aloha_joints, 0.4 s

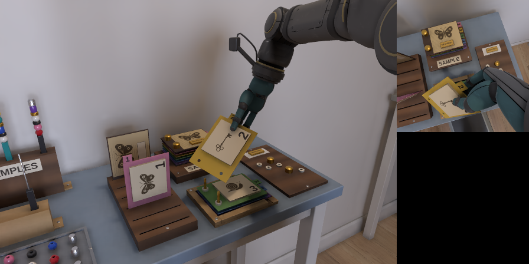R joints 44 26 24 76 9 80 42, 490 -108 154, -16 77 -62, 42 -51 -75, 3, tips 13 32 104, 17 47 105, 3 47 105. Torso joints 425. Base. Camera 48 268 399, 77 -50 -40, -55 -84 -2
[0.764, 0.460, 0.419, 1.322, 0.158, 1.394, 0.728, 0.03, 0.013, 0.032, 0.104, 0.017, 0.047, 0.105, 0.003, 0.047, 0.105, 0.425, 0.000, 0.000, 0.000]

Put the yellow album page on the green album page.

[0.854, 0.561, 0.356, 1.379, 0.334, 1.485, 0.945, 0.00, 0.014, 0.043, 0.100, 0.017, 0.039, 0.102, 0.004, 0.044, 0.104, 0.425, 0.000, 0.000, 0.000]
